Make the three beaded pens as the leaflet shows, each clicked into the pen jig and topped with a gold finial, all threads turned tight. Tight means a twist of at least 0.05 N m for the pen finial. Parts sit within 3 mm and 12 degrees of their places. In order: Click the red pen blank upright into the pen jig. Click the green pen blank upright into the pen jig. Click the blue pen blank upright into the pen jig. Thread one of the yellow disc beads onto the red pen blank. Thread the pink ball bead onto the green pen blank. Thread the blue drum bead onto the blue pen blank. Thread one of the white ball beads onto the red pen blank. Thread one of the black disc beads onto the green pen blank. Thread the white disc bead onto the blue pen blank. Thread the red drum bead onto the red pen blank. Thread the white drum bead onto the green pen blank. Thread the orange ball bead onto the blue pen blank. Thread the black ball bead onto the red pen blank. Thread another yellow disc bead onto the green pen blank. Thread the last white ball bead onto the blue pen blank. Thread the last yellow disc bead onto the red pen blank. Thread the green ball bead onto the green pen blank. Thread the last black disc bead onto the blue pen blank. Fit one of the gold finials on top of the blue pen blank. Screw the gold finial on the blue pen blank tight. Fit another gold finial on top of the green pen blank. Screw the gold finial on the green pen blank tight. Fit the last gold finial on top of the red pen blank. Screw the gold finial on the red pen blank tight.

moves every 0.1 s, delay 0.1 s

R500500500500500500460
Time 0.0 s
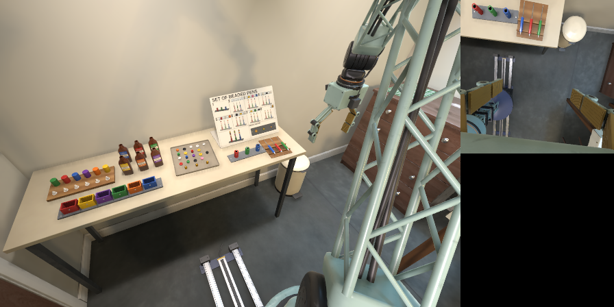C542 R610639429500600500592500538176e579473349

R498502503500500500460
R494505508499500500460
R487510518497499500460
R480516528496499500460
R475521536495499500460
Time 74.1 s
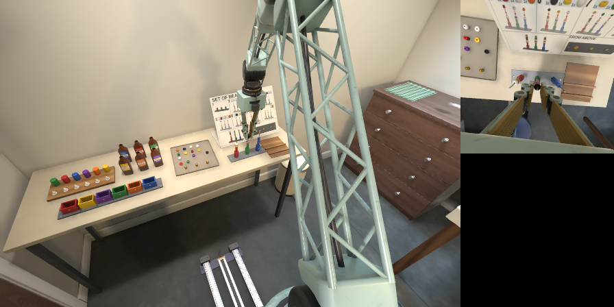C542 R525667469500600499594500534019e533500383

R500511499501500500510
R500505499501500500509
hold
hold
hold
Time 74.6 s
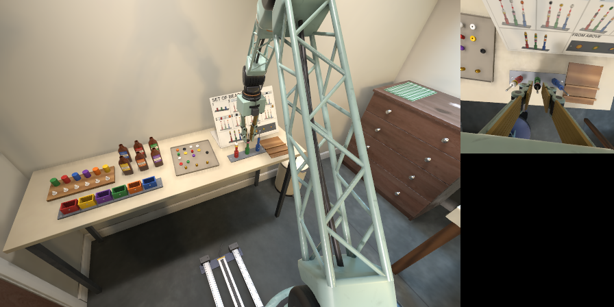C542 R525671469500600500594500534028e533503385

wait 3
R500494500
R500485500
R500472500
R499464501
R493467502
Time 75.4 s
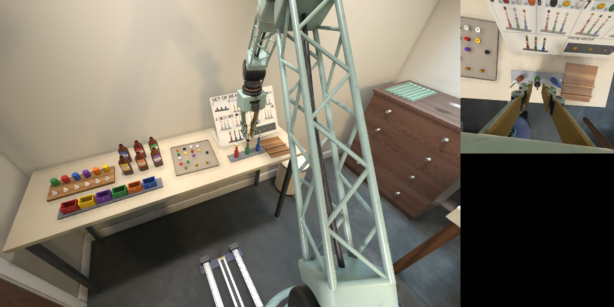C542 R525662469500600501594500534028e533499382

R485477504
R470489506
R457498509
R449508509
R447515509
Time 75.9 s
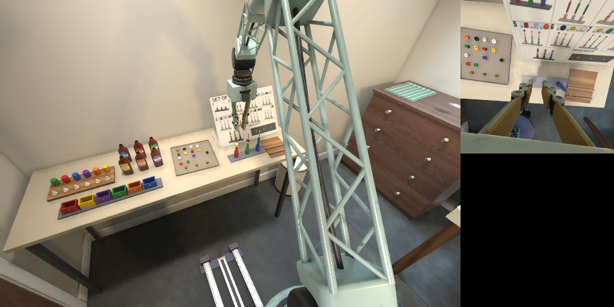C542 R511654472500600500594500534028e527496379

R448521506
R450527505
R452529506
R452530507
R453530509
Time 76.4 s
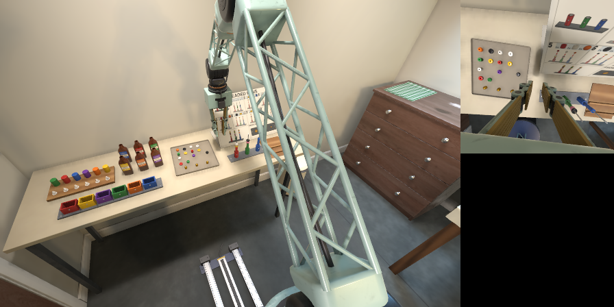C542 R484666476501600499594499534028e510508385

R453530512
R453529514
R454528514
R460524513
R467520512
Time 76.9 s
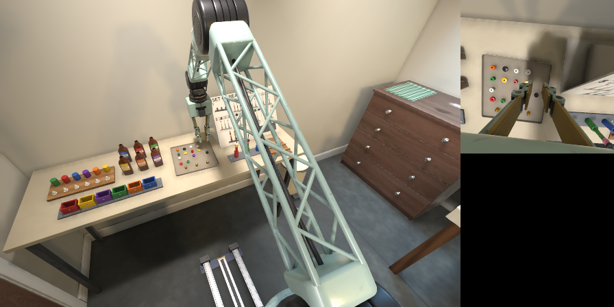C542 R459681482501600499594499534028e494527392

R478514509
R487509506
R494504502
hold
hold
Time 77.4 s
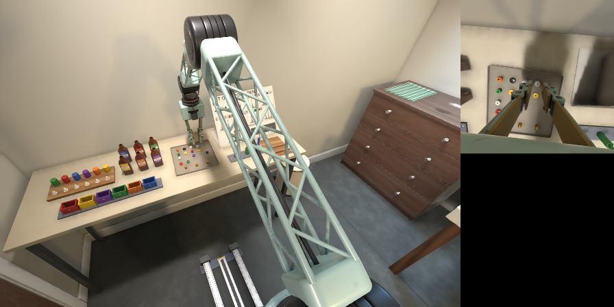C542 R450687485501600500594499534028e487536395

hold
R500504500
R500509501
R500516501
R500518500
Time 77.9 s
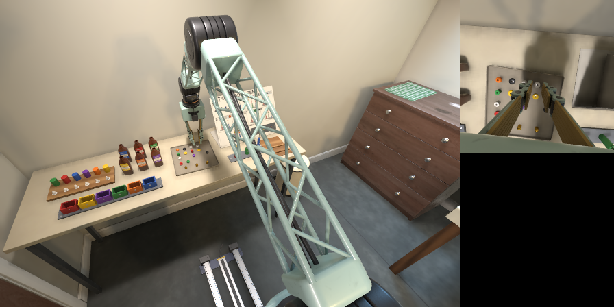C542 R450689485500600500594500534028e487537395

R500515500
R500509500500500500500
hold
hold
R500500500500500500487
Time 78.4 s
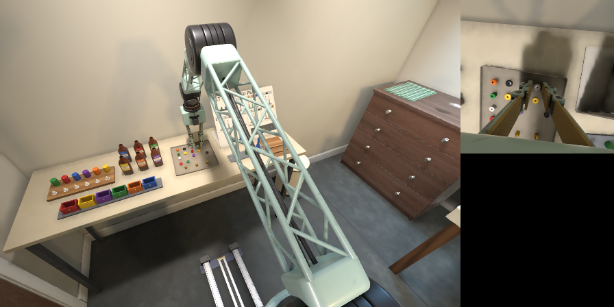C542 R450695485500600500594500534028e487541397

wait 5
R500500500500500500496
hold
hold
hold
hold
R500493500
R501486500
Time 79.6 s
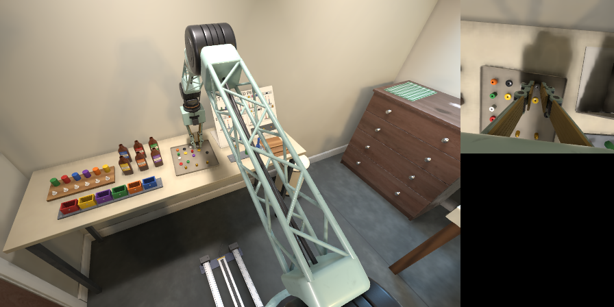C542 R450695485500600500594500534019e487541397

R507476497
R516472494
R531472488
R542477484
R549479481
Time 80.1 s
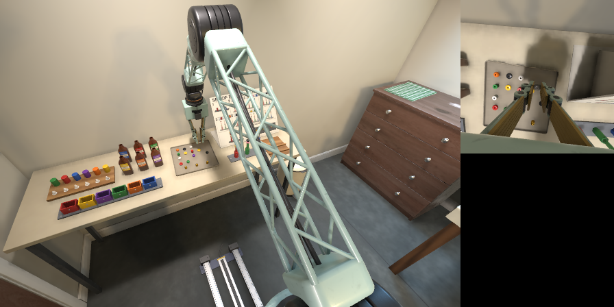C542 R457683483500600501594500534019e492529393

R550479482
R551478485
R550478489
R551476493
R551474498
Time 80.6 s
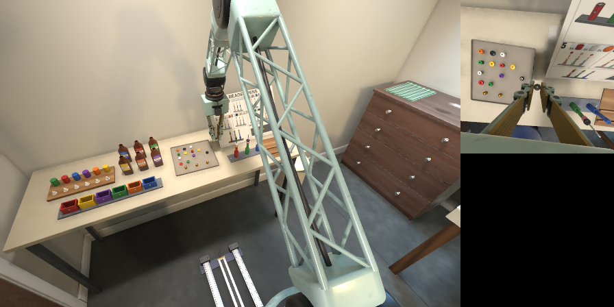C542 R481673475499600502594501534019e508511386

R550474505
R550475509
R551477511
R552480509
R554487505
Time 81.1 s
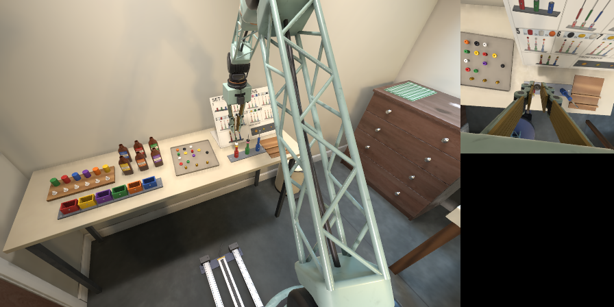C542 R510658476499600500594501534019e525502384

R554493500
R548497497
R539499497
R527500498
R517501498
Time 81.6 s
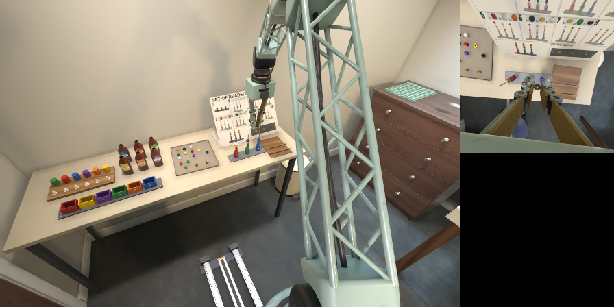C542 R537654477499600500594501534019e540499382

R507500499
hold
hold
hold
R500504500
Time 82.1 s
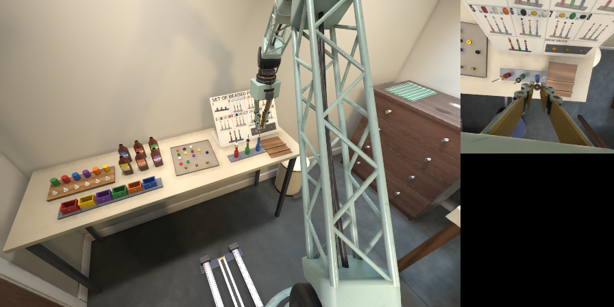C542 R541654476500600500594500534019e542499382

R500508500
R500511500
R500511500
R500516500
R500521500
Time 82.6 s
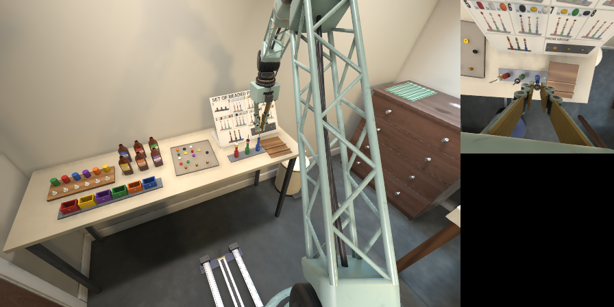C542 R541658476500600499594500534019e542501384

R500524500501500500500
R500523500
R500517500
R500511500500500500510
R500505499500500500509
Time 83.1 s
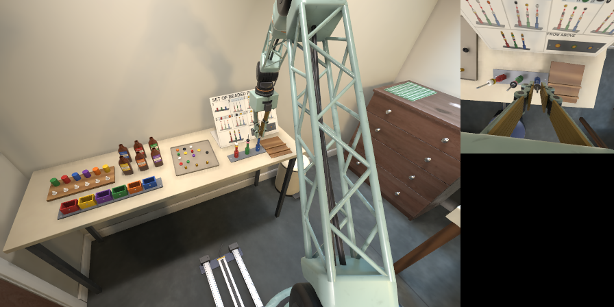C542 R541670476500600500594500534019e542506388

hold
hold
hold
hold
R500494500
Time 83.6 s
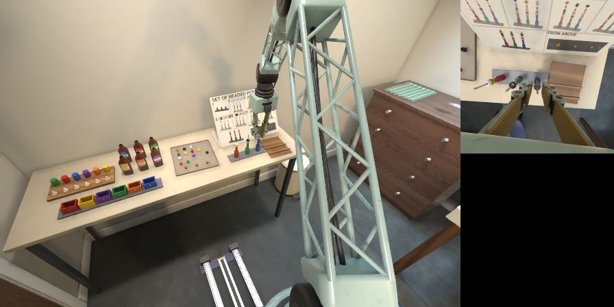C542 R541671476500600500594500534028e542507389

R500486500
R500473500
R499465500
R495466500
R487474500
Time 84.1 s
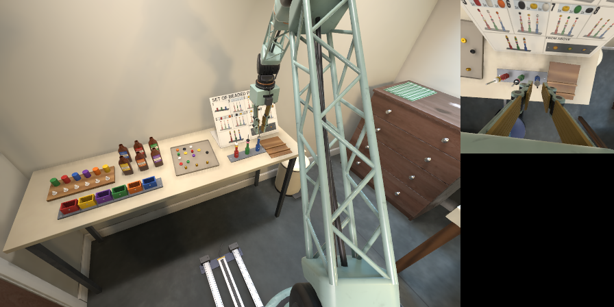C542 R541659476500600501594500534028e542501385

R473486500
R461495498
R451501498
R447503498500500500495
R445505498
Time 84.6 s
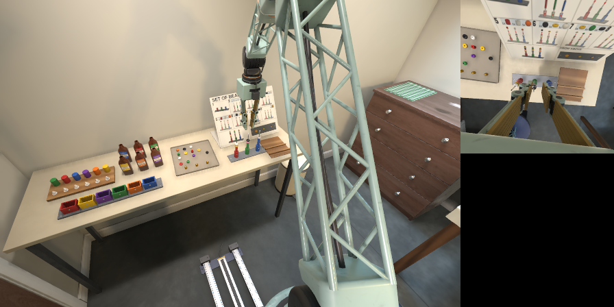C542 R522654475501600500594499534028e533498381

R446508498
R448513498
R449518498
R451522499
R452525498
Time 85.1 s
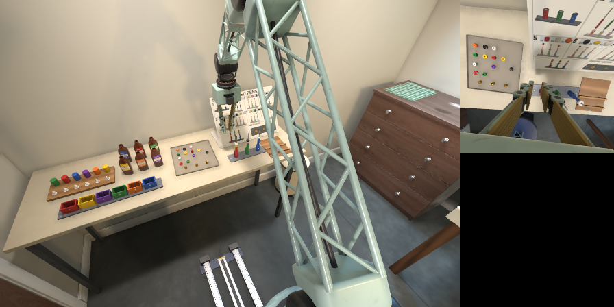C542 R494660474501600500594499534023e516503383

R452525498
R452526498
R452526498
R452526498
R452525498
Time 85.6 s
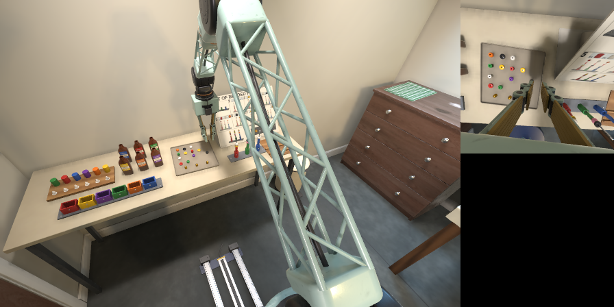C542 R468674473501600500594499534023e499515386

R454525499
R460522499
R467517499
R478512499
R487507499
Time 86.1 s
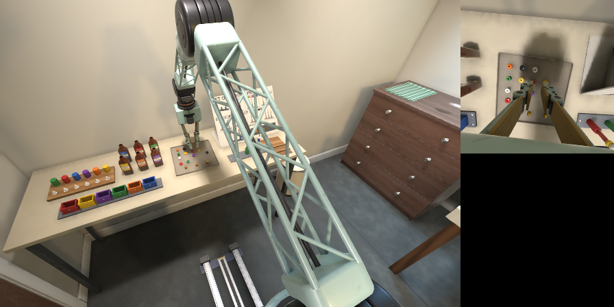C542 R446685473502600499594499534023e485527389

R495503500
hold
hold
R501505500
R501510500
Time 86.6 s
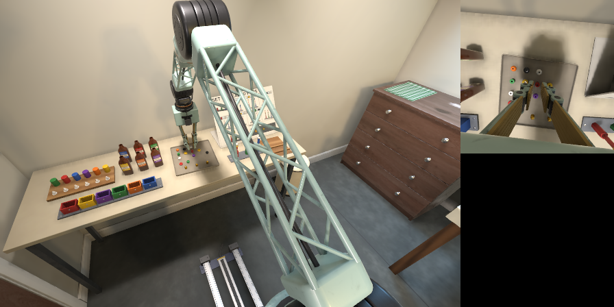C542 R444687473500600500594499534023e483528389

R500516500
R500517500
R500514500
R500509500
R500504500
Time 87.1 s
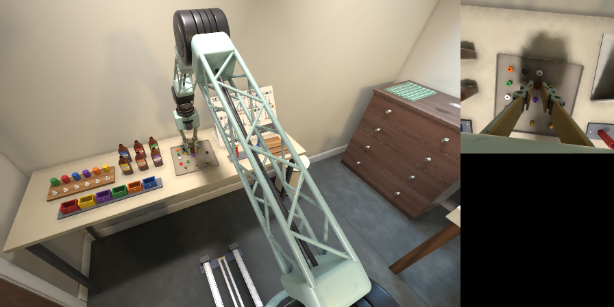C542 R444694472500600500594500534023e482533391

hold
hold
R500500500500500500487
hold
hold
hold
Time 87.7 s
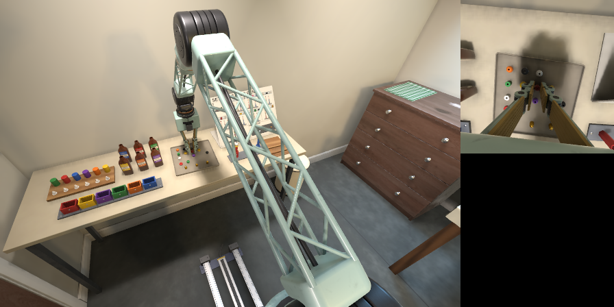C542 R444695472500600500594500534015e482534391

hold
R500500500500500500495
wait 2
R500493500
R501486500
R508475499
R516469498
R529466495
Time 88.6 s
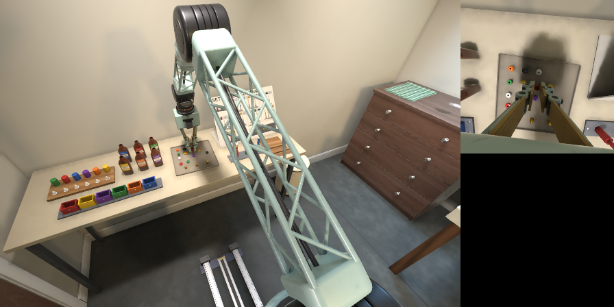C542 R446690472500600501594500534014e484529389

R540469493
R546472493
R547471493
R547471492
R547471492
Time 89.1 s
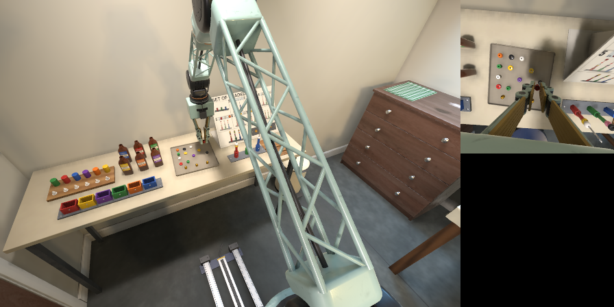C542 R466673469499600502594500534014e498511384

R547471493
R547473493
R549476492
R549481493
R544488493
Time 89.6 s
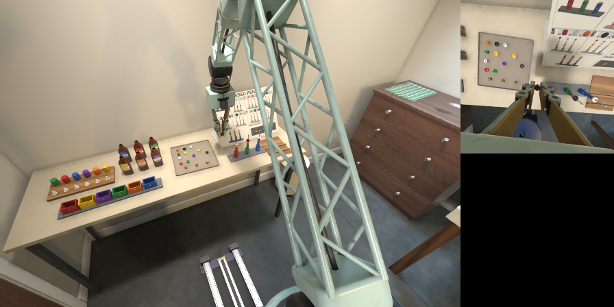C542 R491658465499600501594501534014e514497377

R537494494
R526498496
R516499498
R507500499
hold
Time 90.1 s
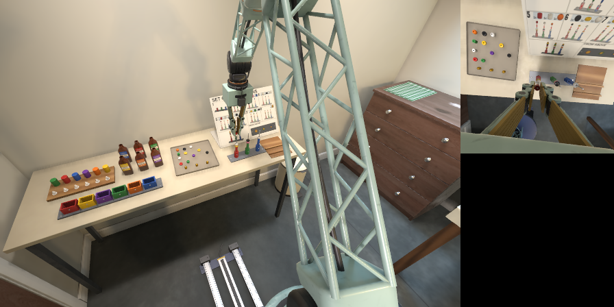C542 R508654462499600500594501534014e524492374

hold
hold
R500505500
R500510500
R500514500
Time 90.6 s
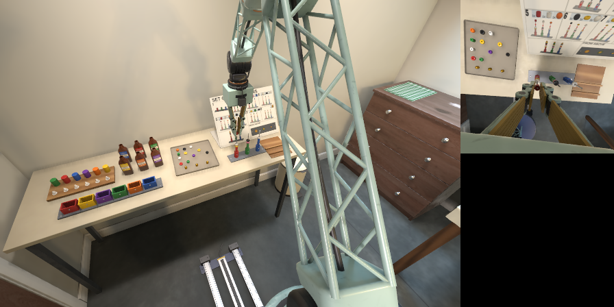C542 R509655462500600500594500534014e524492375

R500515500
R500520500
R500526500
R500523500
R500514500501500500510
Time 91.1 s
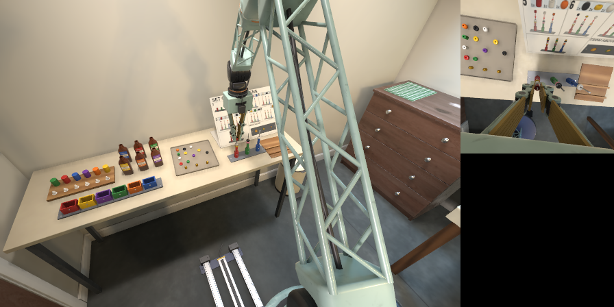C542 R509665462500600499594500534014e523498380

R500505500501500500509
R500502500
hold
hold
hold
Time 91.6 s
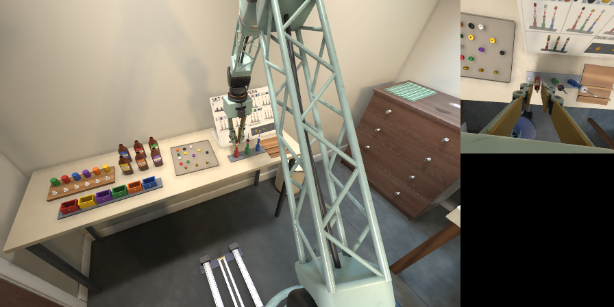C542 R509669462500600500594500534023e523499381

R500493500
R500485500
R500473500
R498467500
R490470499
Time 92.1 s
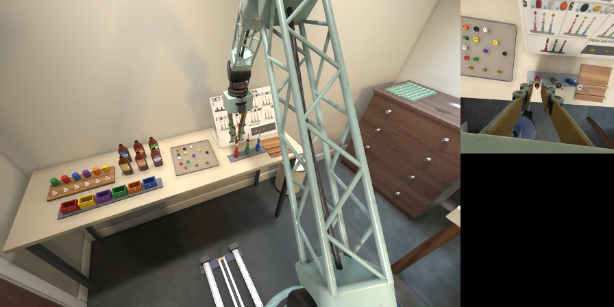C542 R509661462500600501594500534023e523496378

R480482498499500500500
R465497498
R455507497
R448516497
R448521497
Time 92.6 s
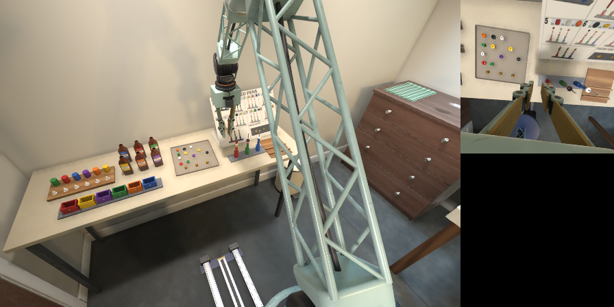C542 R493656461501600500594499534023e516493374

R449524496
R449525496
R450524497
R450525496
R449525496
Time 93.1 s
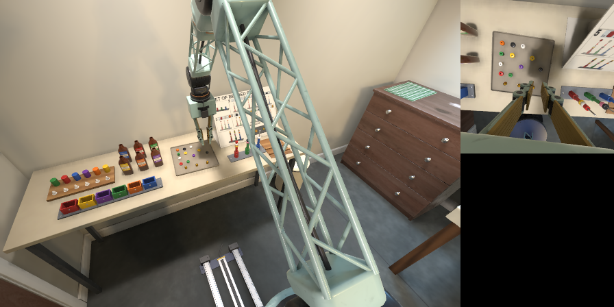C542 R465669459502600499594499534023e498504378

R449525496
R450525497
R452524496
R457521497
R464517498
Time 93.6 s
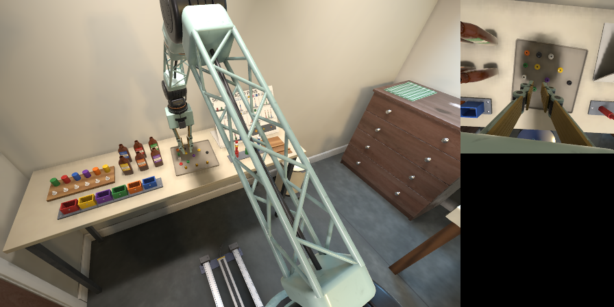C542 R439682457502600499594499534023e480517380

R476512499
R485508499
R494503500
hold
hold
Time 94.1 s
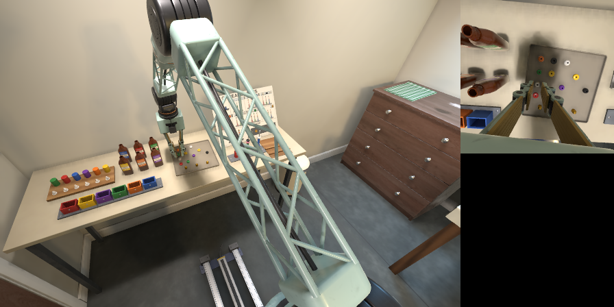C542 R429687456501600500594499534023e472524380

hold
R500505500
R500510500
R500516500
R500517500
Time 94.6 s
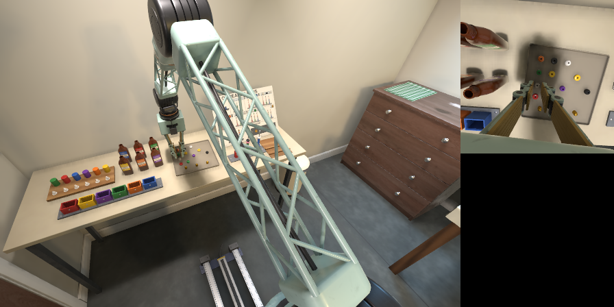C542 R429690456500600500594500534023e473525381

R500514500
R500509500
hold
R500502500
hold
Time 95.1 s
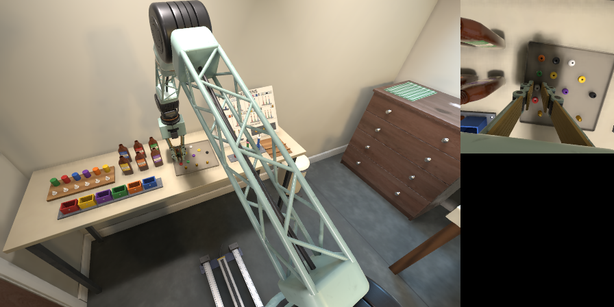C542 R429695456500600500594500534023e471529383

R500500500500500500486
hold
hold
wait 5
R500494500
R501487500
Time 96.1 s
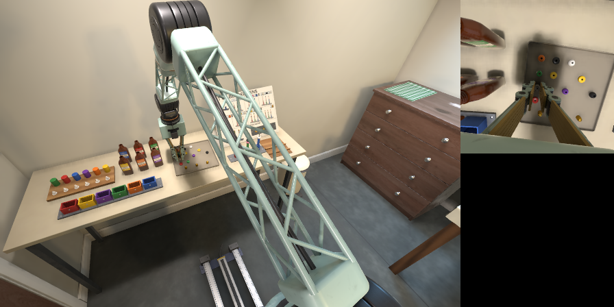C542 R429695456500600500594500534014e471528383

R507477501
R514472502
R527472503
R538476505
R546478506
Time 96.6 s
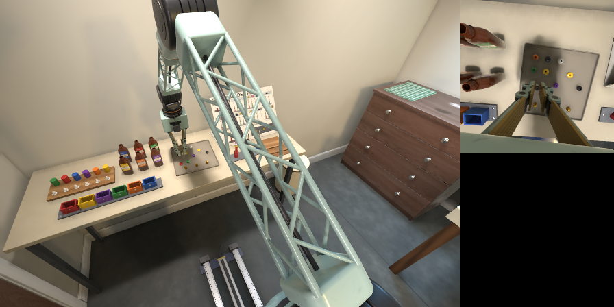C542 R435683457500600501594500534014e477519380

R547477507
R548477507
R548477507
R548478506
R547477506
